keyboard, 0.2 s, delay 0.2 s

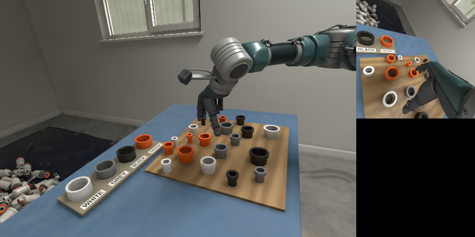R 70 263 548, 1 100 -1, -25 1 97, 96, tips 15 -12 123, 24 105 124, 6 106 125, -10 40 66, -21 39 60. Base. Camera 406, -3 40 92, 100 9 0

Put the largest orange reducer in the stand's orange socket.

> d1 w1
